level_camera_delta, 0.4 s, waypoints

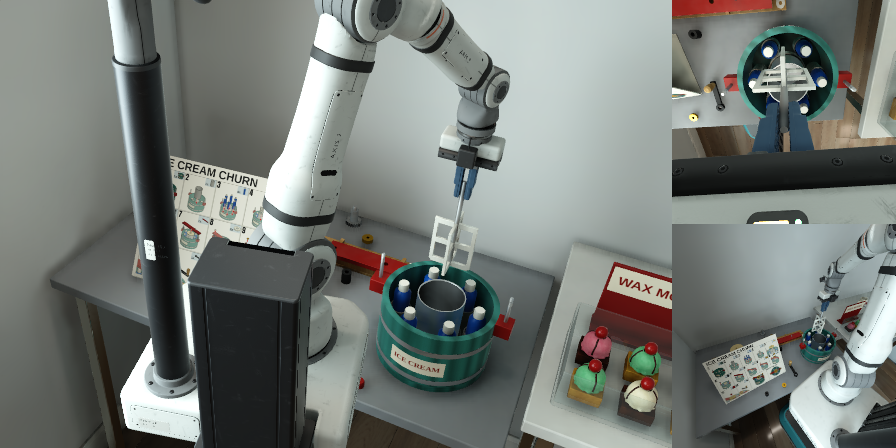R 288 722 1103, 1 100 1, 92 0 -39, 9. Base. Camera 1852, 4 59 80, 100 -6 0

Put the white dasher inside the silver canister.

R489523458499501501491
